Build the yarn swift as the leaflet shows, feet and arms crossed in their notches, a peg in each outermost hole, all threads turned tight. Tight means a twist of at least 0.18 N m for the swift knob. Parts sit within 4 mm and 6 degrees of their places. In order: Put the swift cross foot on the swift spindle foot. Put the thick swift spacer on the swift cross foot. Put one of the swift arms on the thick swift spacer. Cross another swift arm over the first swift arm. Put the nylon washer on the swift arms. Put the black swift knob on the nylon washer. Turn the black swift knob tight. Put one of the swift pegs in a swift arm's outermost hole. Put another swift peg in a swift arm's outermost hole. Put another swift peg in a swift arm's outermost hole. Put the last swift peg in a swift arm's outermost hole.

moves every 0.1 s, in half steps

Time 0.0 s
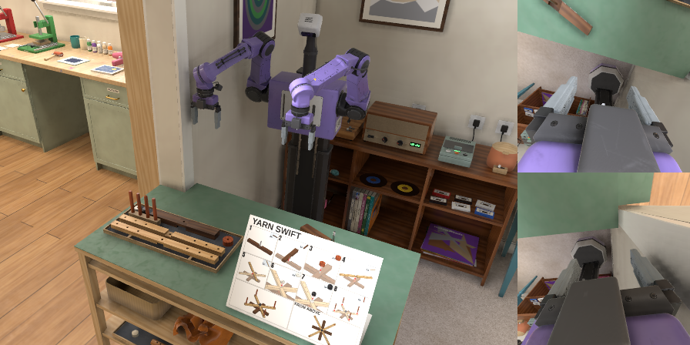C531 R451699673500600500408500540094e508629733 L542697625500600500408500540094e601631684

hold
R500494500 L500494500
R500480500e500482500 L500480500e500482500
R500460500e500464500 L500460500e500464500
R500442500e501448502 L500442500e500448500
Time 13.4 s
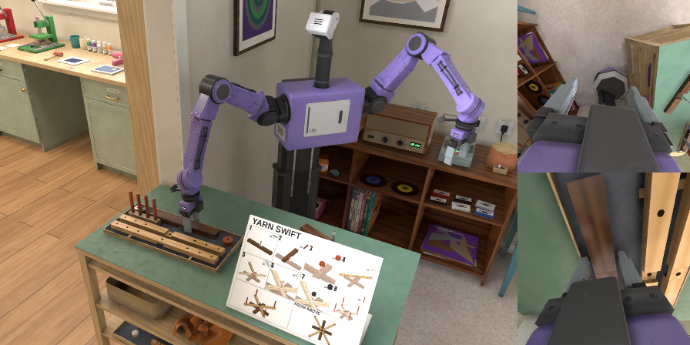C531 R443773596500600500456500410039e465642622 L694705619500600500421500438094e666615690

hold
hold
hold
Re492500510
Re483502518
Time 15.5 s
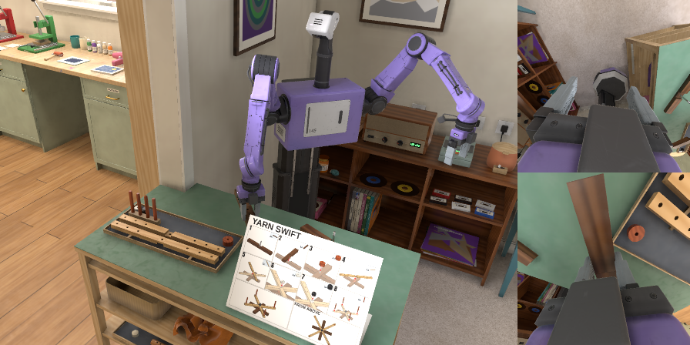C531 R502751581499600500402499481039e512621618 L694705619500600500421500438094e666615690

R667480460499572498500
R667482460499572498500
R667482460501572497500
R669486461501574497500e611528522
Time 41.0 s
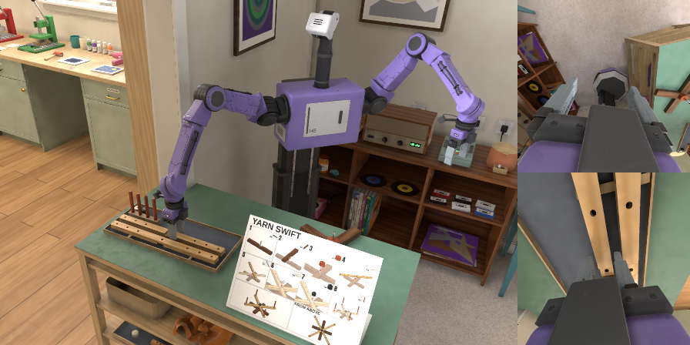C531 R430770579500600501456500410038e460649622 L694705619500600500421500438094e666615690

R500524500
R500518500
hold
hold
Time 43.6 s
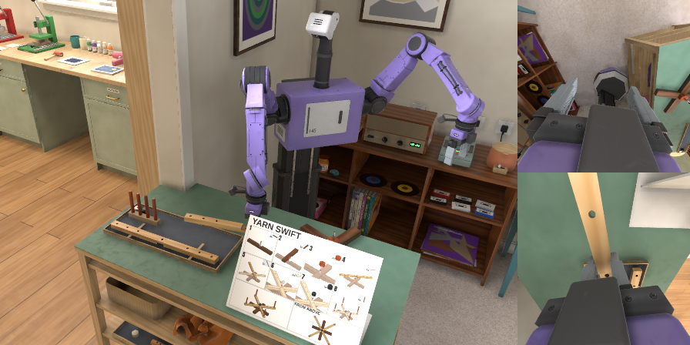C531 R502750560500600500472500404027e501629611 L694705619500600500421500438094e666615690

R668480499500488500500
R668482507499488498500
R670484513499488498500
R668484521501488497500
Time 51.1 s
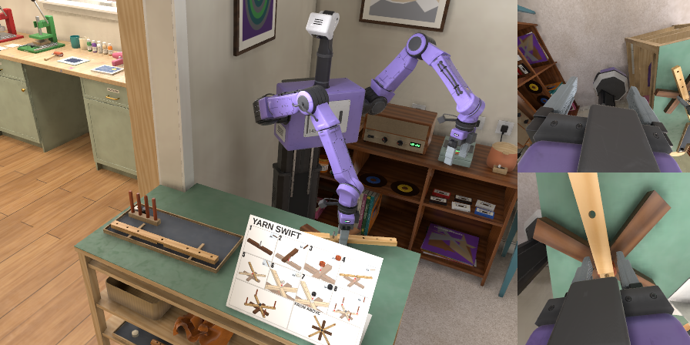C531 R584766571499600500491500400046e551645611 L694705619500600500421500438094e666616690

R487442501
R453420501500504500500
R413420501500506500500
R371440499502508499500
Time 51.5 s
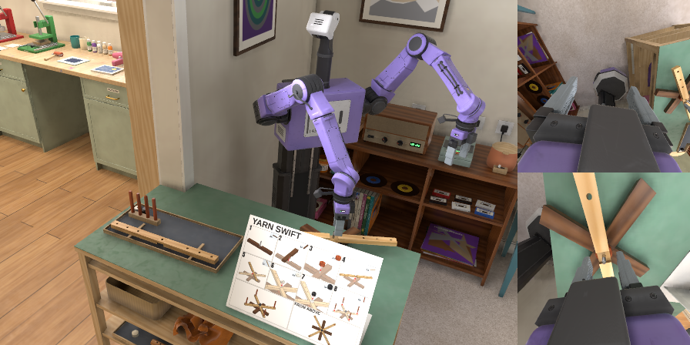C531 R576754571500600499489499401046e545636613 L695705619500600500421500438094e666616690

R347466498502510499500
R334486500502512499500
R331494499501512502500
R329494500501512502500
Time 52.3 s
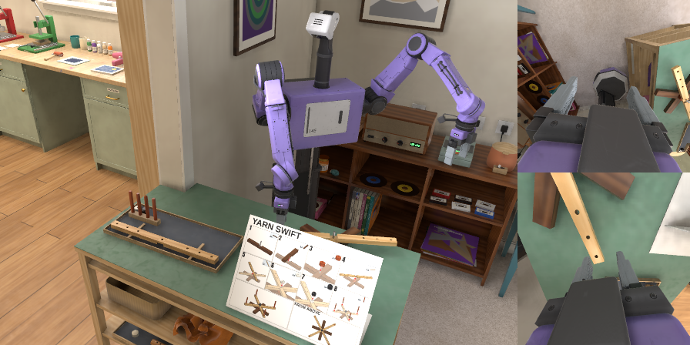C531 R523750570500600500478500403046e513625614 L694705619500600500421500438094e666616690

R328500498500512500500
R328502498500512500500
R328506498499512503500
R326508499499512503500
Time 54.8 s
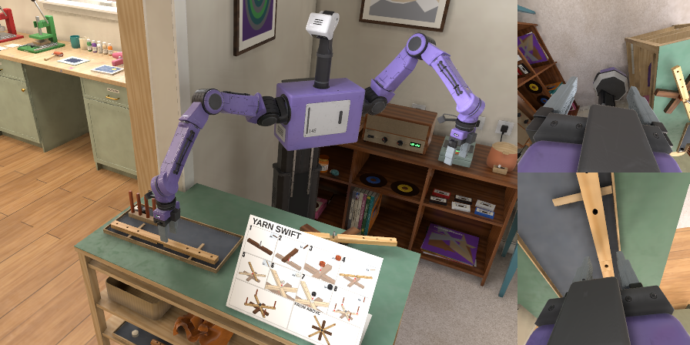C531 R425763568500600500456500410046e458653622 L694705619500600500421500438094e666616690

R500546500
R499546498
R500536500
R500526500500500500500
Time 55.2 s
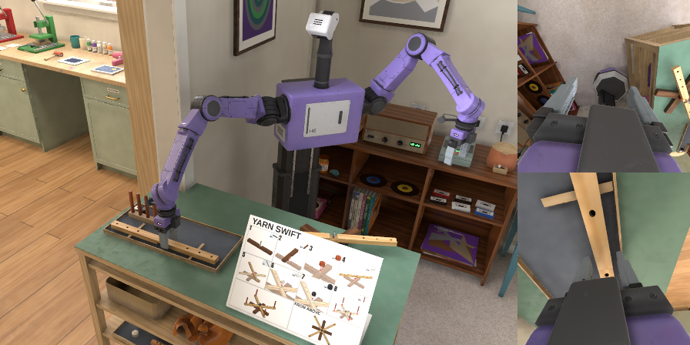C531 R425771568500600500456500410046e457659621 L694705619500600500421500438094e666616690

hold
R500506500
hold
hold
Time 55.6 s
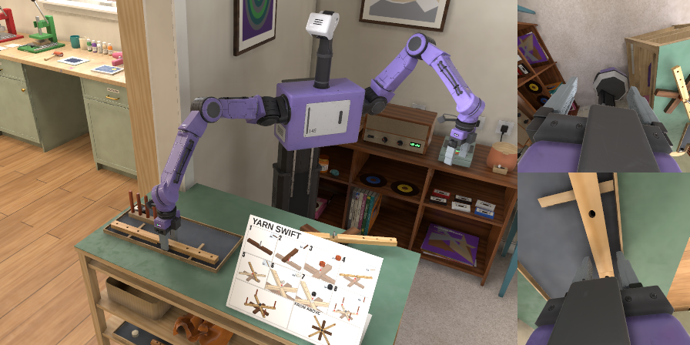C531 R425773568500600500456500410046e457660620 L694705619500600500421500438094e666616690

hold
R500500500500500500470
hold
hold
hold
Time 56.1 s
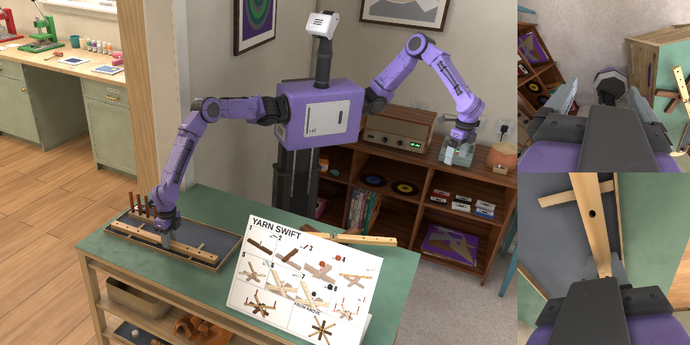C531 R425773568500600500456500410027e457661620 L694705619500600500421500438094e666616690

R500496500
R501474502
R501446502
R500402500
R503368501
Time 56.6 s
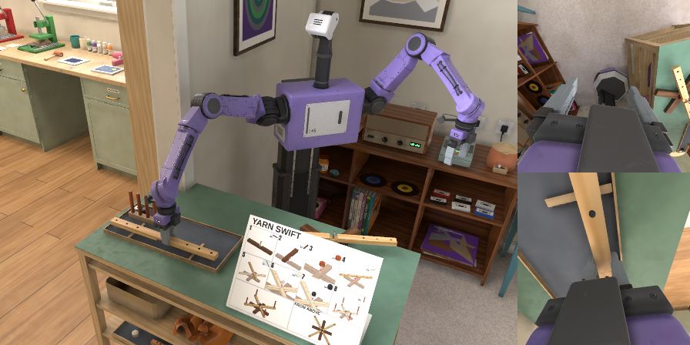C531 R425766568500600500456500410027e458655622 L694705619500600500421500438094e666616690

R506344501e540396522
R513338501e561392513
R533342500502502499500e585390503
R560354497e598396501
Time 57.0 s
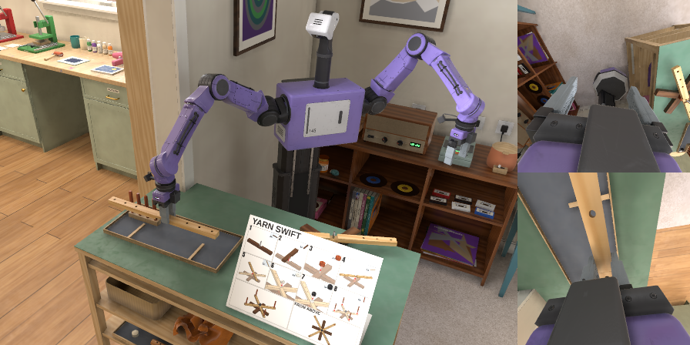C531 R427742568500600499455499410027e466638625 L694705619500600500421500438094e666616690

R597378495502504499500e613402499
R625406496503504501500e614414503
R647440496502506499500e609428507
R659468496502506499500
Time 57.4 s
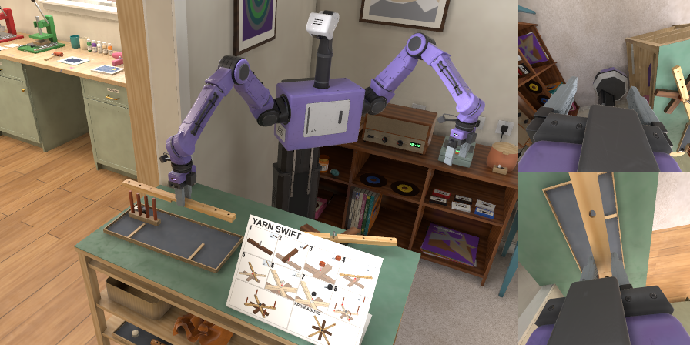C531 R441726567500600500453500412027e484623625 L694705619500600500421500438094e666615690

R663488495502508499500
R665498494502508499500
R667504493500512500500
R667506493500516500500
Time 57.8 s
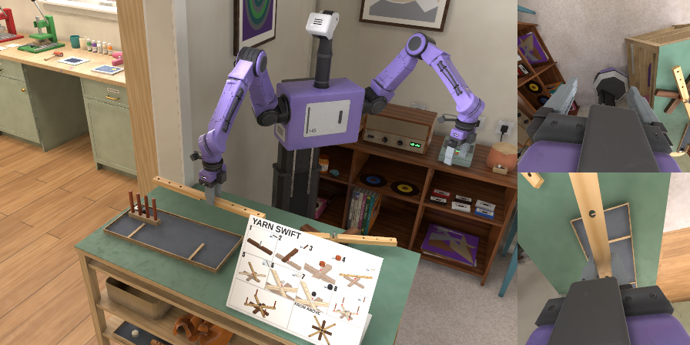C531 R469723566500600500448500414027e499617626 L694705619500600500421500438094e666615690

R668508495500520500500
R666508496502524499500
R666512496502530499500e604500503
R666514496501536497500e606506503
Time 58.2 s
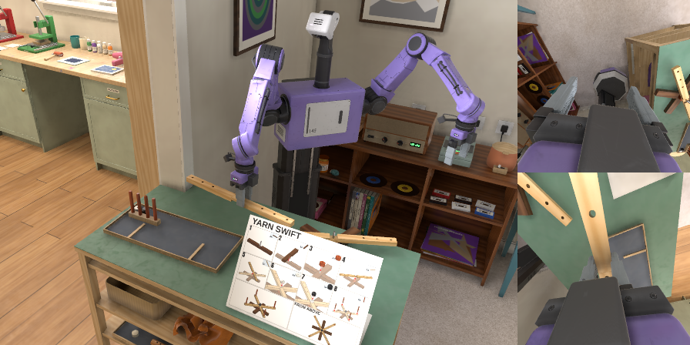C531 R496724566499600500438499422027e515615627 L694705619500600500421500438094e666615690

R666516496501542497500e606512503
R666516496502546499500e596516505
R666518496502550499500e594522506
R666520496502554499500e584526505
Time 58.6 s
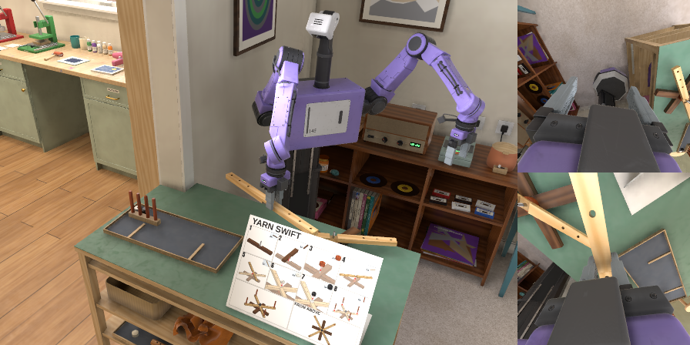C531 R519726565500600500422500437027e531617628 L694705619500600500421500438094e666615690

R666522496499560498500e564524500
R666524496499562498500e542522492
R666524496499564498500e530524483
R666526496501564497500e526530474
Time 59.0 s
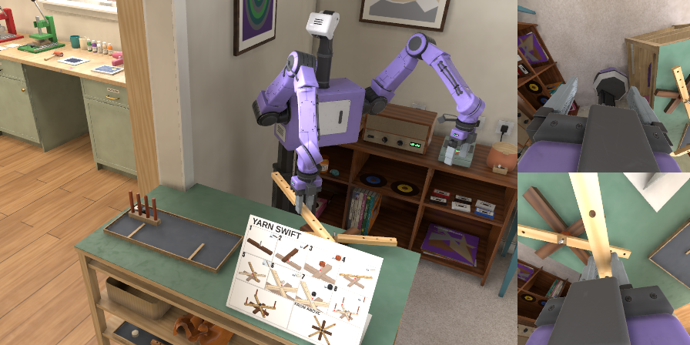C531 R548730564499600499405499470027e541621628 L695705619500600500421500438094e666615690

R659542496501562497500e525542461
R645562497501556497500e524554449
R609586497501542497500e514562436
R573600499501528497500e510566437
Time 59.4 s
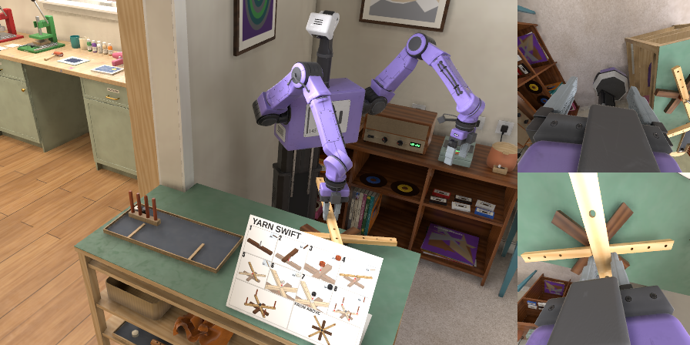C531 R571739563499600500400499502027e545628621 L695705619500600500421500438094e666616690

R536598501e508560445
R515584502e510550460
R507562503e509538473
R502542503e508526483
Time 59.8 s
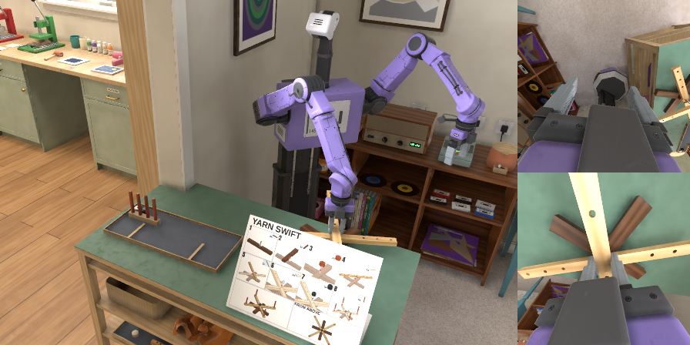C531 R575753563500600500400500508027e547637614 L694705618500600500421500438094e666615690

R502524503e504516491
R501512502e501508494
R500506500500502500500
hold
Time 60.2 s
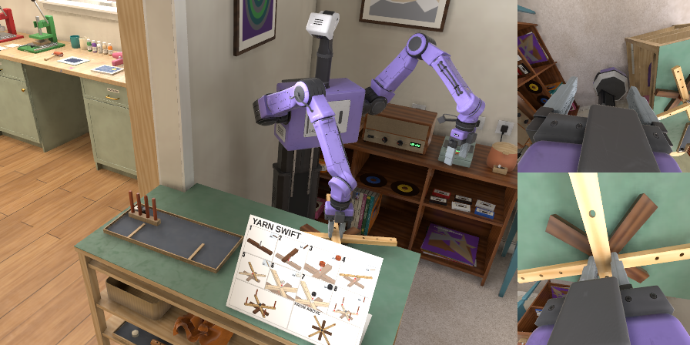C531 R576756564500600500400500508027e547639613 L695705619500600500421500438094e666616690

hold
hold
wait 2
R500502500
R500504500
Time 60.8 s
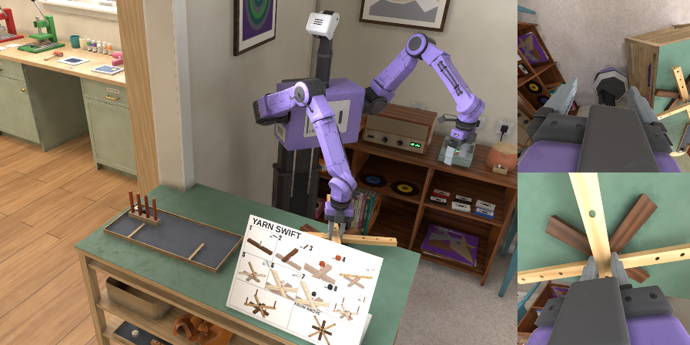C531 R576756563500600500400500509027e547639613 L694705619500600500421500438094e666616690

R500506500
R500506500
R499508503
R499506503
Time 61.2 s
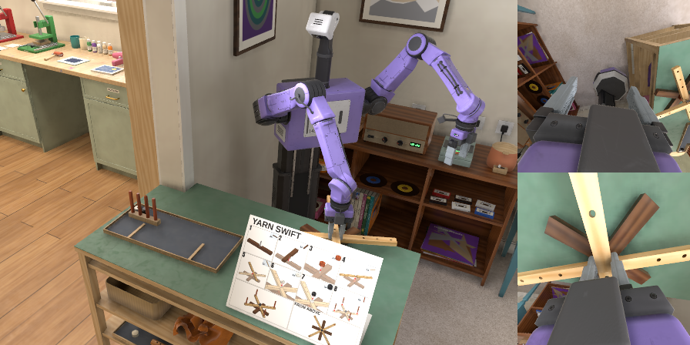C531 R576758563500600500400500509027e548640612 L694705619500600500421500438094e666616690

R502504499
R500502496
R496502498
R494504502
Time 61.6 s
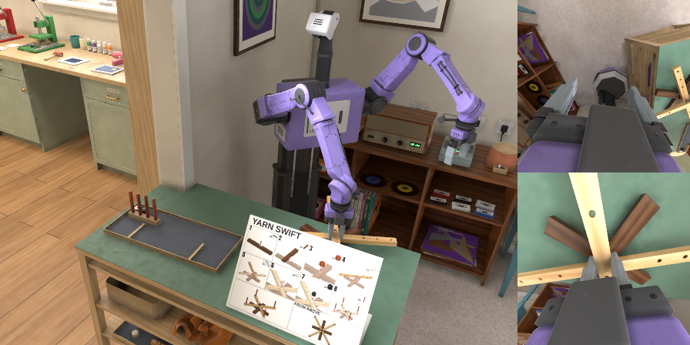C531 R576758563500600500400500509027e548641612 L694705619500600500421500438094e666616690

R497508502
R501510502
R506512501
R504512500
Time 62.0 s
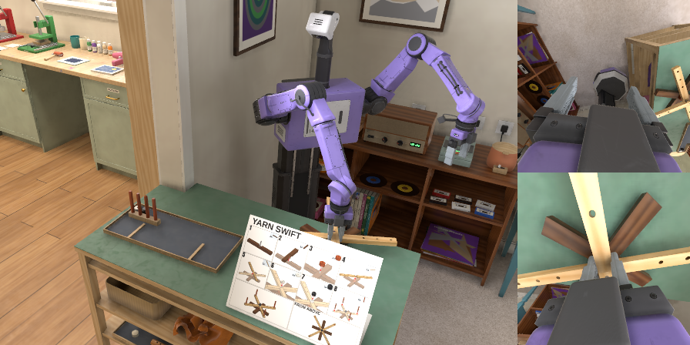C531 R576760563500600500400500509027e548642611 L694705619500600500421500438094e666616690

R498508501
R494504502
R496502500
R503500501
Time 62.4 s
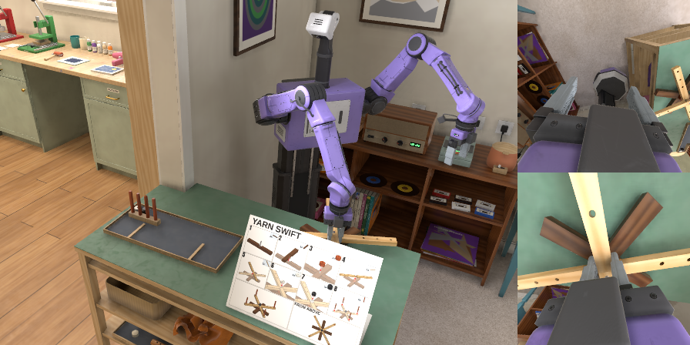C531 R575761563500600500400500509027e548642611 L694705619500600500421500438094e666616690

R507502500
R503504501
R500506500
R499506503
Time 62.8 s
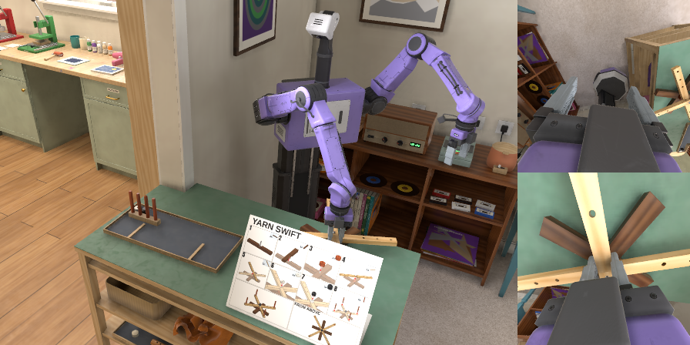C531 R576762563500600500400500509027e549643611 L694705619500600500421500438094e666616690

R498506501
R496504498
R495502496
R497500499
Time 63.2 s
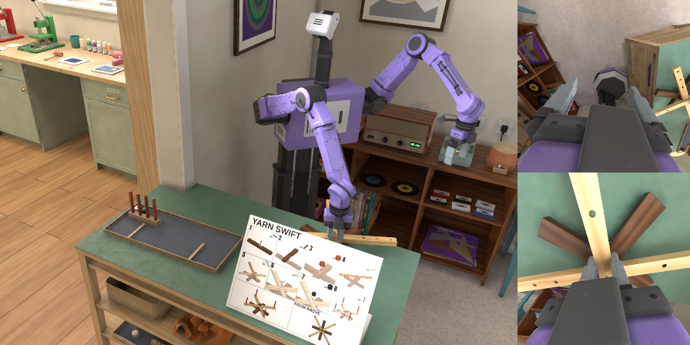C531 R575763563500600500400500509027e548644610 L695705619500600500421500438094e666616690

R499500506
R500500504
R504500500
R505500497
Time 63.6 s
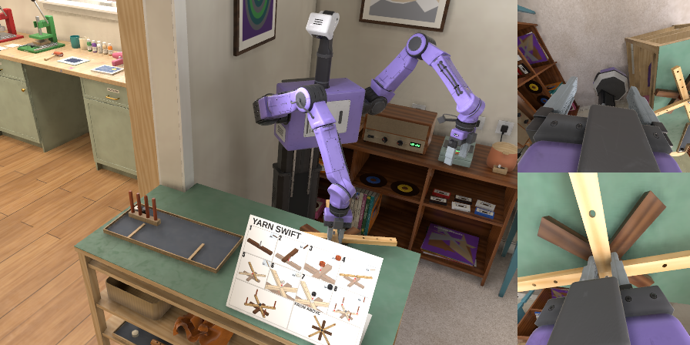C531 R575763564500600500400500509027e549643611 L694705619500600500421500438094e666616690

R503500501
R499500506
R498502504
R498502497
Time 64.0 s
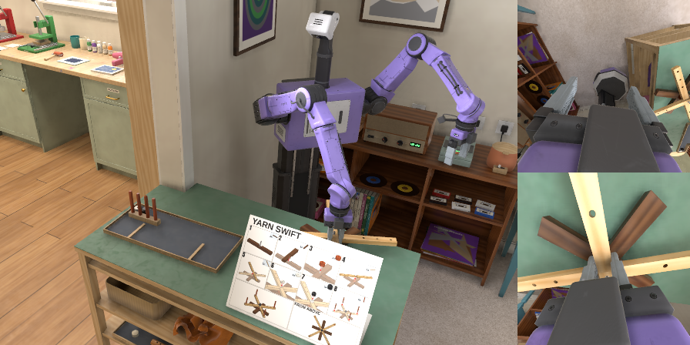C531 R576763564500600500400500509027e549644611 L694705619500600500421500438094e666616690

R498502494
R498502497
R499502506
R499504506
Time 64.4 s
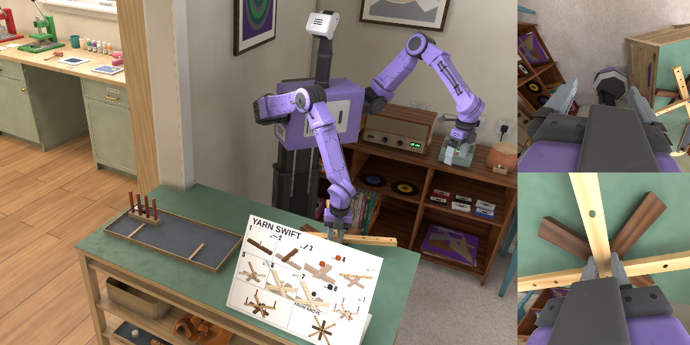C531 R576763563501600500400501509027e548644610 L694705619500600500421500438094e666616690

R499506503
R499506498
R499506498
R499506498
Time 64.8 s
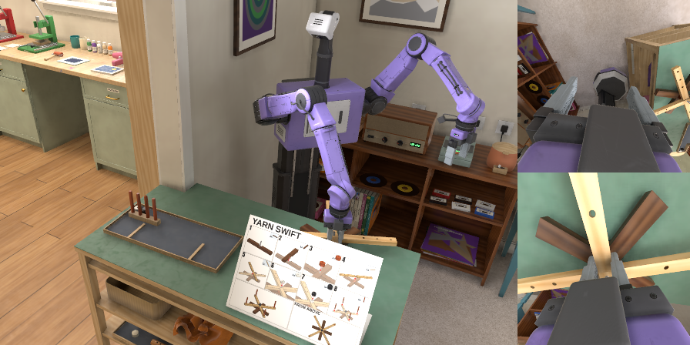C531 R575764564500600500400500509027e549645610 L694705619500600500421500438094e666616690

R500508500
R500508500
hold
hold
hold
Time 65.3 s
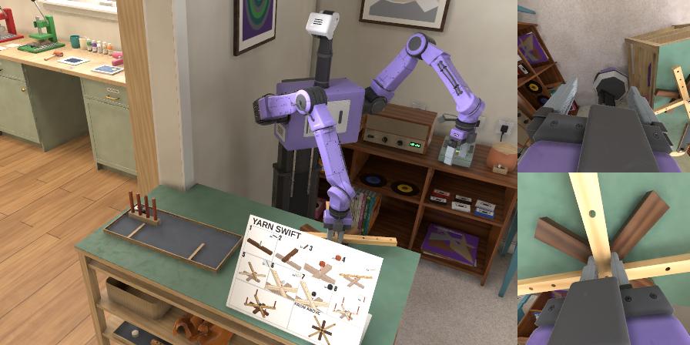C531 R575765563500600500400500509027e549645610 L694705619500600500421500438094e666615690

R500504500500500500519
hold
hold
hold
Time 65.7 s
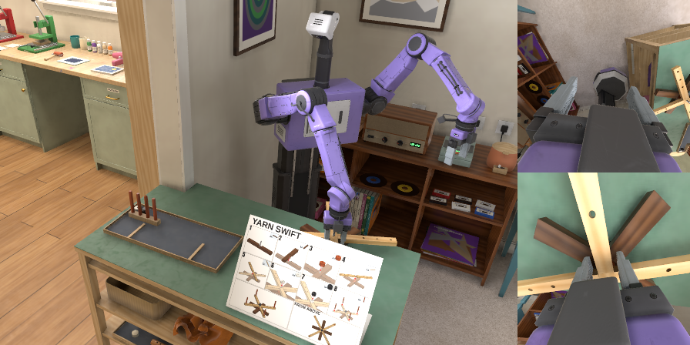C531 R575766563500600500400500509046e549646609 L694705619500600500421500438094e666616690

R498484501
R498458501
R476432503500512500500
R440418507500530500500
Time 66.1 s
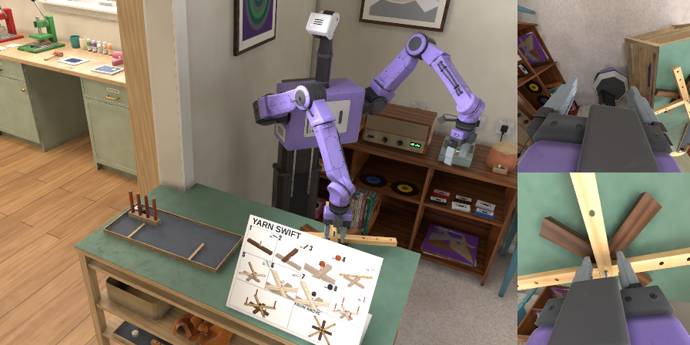C531 R574759564500600500401500511046e548642611 L695705619500600500421500438094e666616690

R398426511500550500500
R365446515500564500500
R346466515502572499500
R339476515503578501500
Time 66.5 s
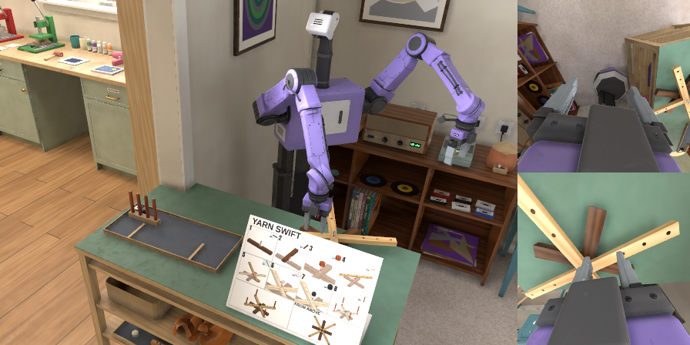C531 R553750566501600499410501544046e540630615 L694705619500600500421500438094e666616690

R336480515503580501500
R336480515501580502500
R335480517501578502500
R337482519501578502500
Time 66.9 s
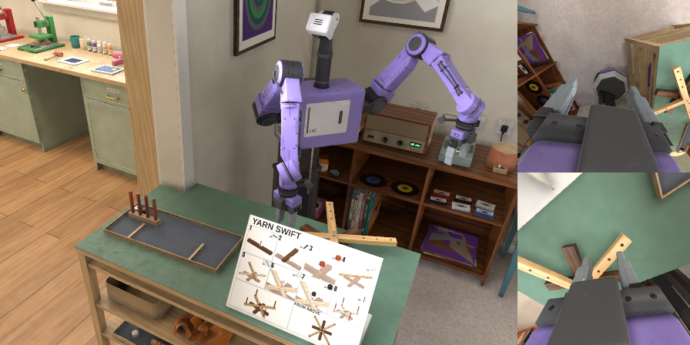C531 R527747568501600500438501578046e529625617 L695705619500600500421500438094e666616690

R336482522501580502500
R337484524501580502500
R337484528501580502500
R337484531501580502500
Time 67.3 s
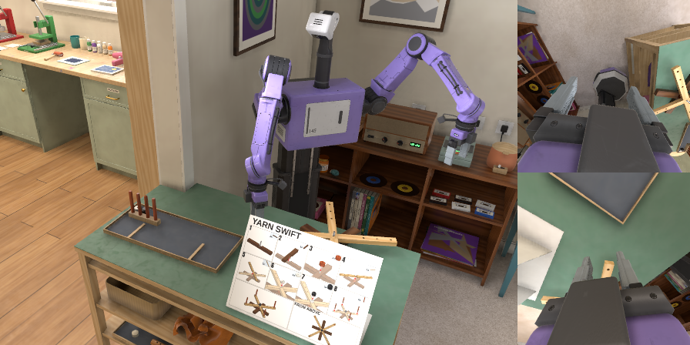C531 R501744571501600500478500598046e519622618 L694705619500600500421500438094e666616690

R338486537501580502500
R339486541499582503500
R342488546499582503500
R343490551499582503500
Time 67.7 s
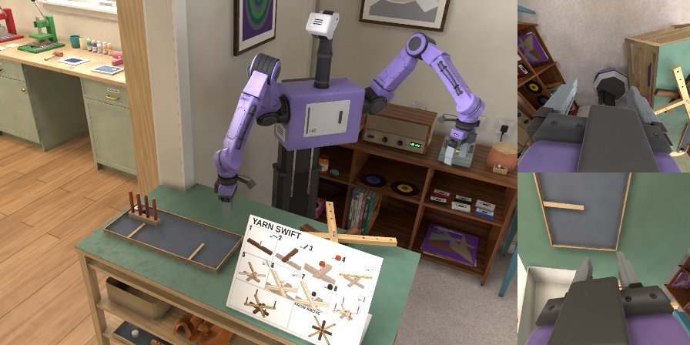C531 R475742578501600500523500597046e509621618 L694705619500600500421500438094e666616690

R344490557501580502500
R345492561501580502500
R348492566501580502500
R350494570501582502500
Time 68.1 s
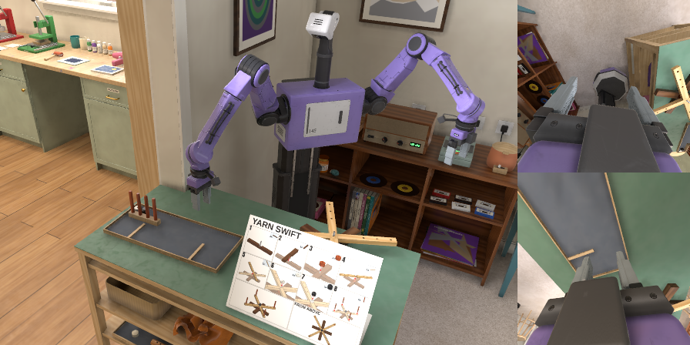C531 R451741587501600500563500577046e498623618 L694705619500600500421500438094e666616690

R353496575500582500500
R354496579501580502500
R357498584501578502500
R358498586501578502500
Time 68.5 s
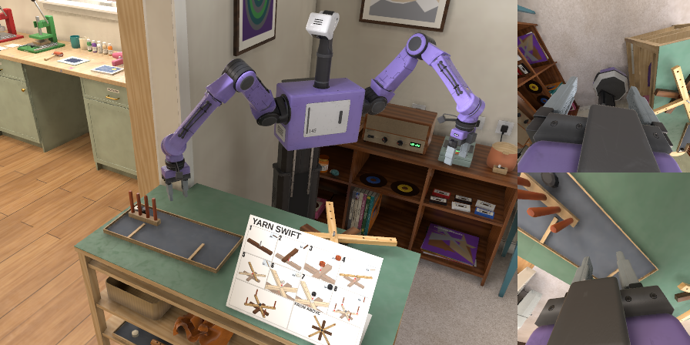C531 R427740600501600500591499542046e487627618 L694705619500600500421500438094e666616690

R359500588501578502500
R359500588499580503500
R360500589501580502500
R360500589501580502500
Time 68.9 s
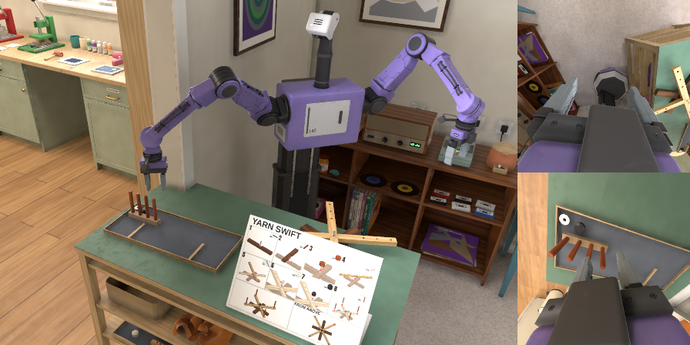C531 R405740614501600500600499499046e474635620 L694705619500600500421500438094e666616690

R365516586501576502500
R373542579499570503500
R399574565499556503500
R431598544499538503500
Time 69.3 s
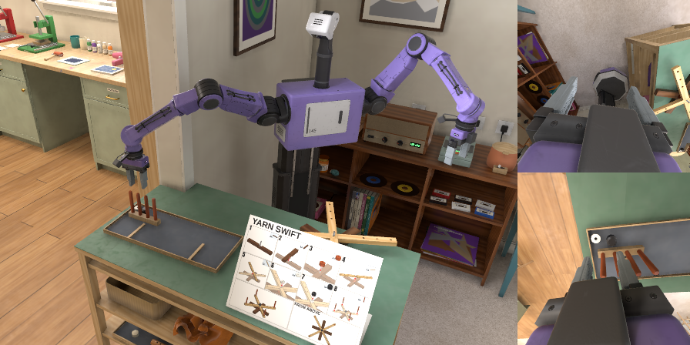C531 R385747626501600500592499462046e459648625 L694705619500600500421500438094e666616690

R463604524501522502500
R485594507
R496572500
R501552497
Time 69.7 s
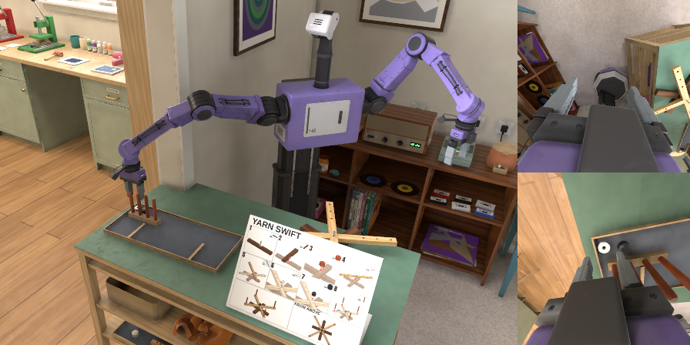C531 R382762628501600501590500456046e452660628 L694705619500600500421500438094e666616690

R501532497
R499518498
R499508498
R500504500
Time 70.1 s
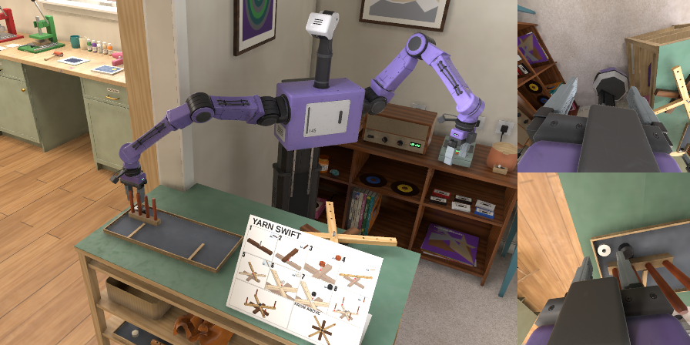C531 R382765628500600500590500456046e451662629 L694705619500600500421500438094e666616690

hold
hold
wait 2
R502506496498500501466
R507510493
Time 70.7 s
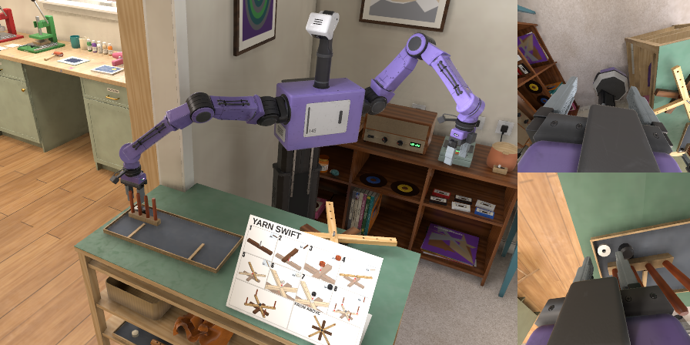C531 R382765628500600500590500456044e451662629 L694705619500600500421500438094e666616690

R511518491
R512524490
R509530492
R506532494
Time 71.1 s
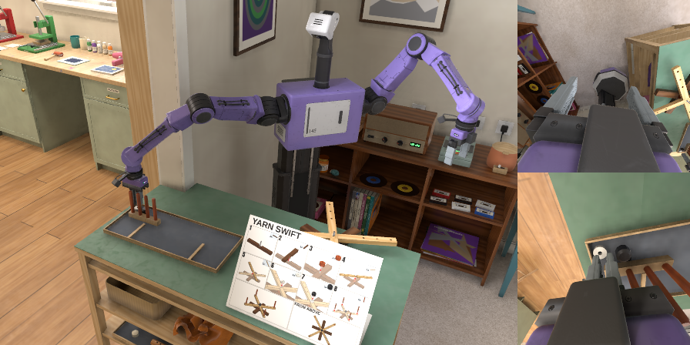C531 R384769626500600500590500456012e451663629 L694705619500600500421500438094e666616690

R502528496
R499522498
R500516500
R500512500
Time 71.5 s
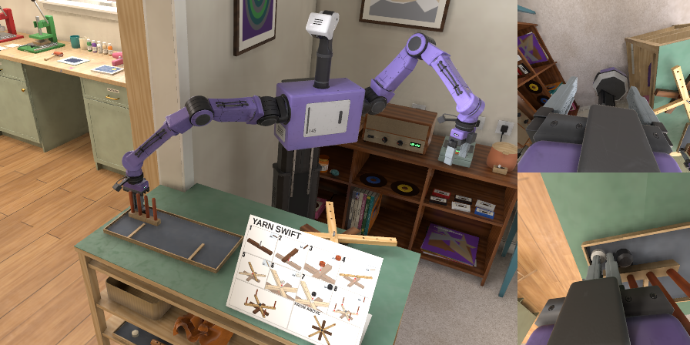C531 R384773626500600500590500456012e450666630 L694705619500600500421500438094e666616690

R503506498
R506504498
R511504495
R517504494
